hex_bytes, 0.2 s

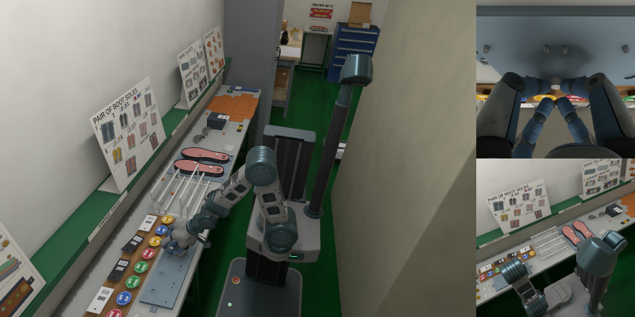R -223 962 777, -62 78 12, -68 -44 -59, 19, tips 0 -22 157, 22 0 157, 0 16 155, -17 0 155. Base. Camera 1855, 3 56 83, 100 -5 0

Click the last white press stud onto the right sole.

8067F980B800800800E5F800800800800800800800800800800800800800800800
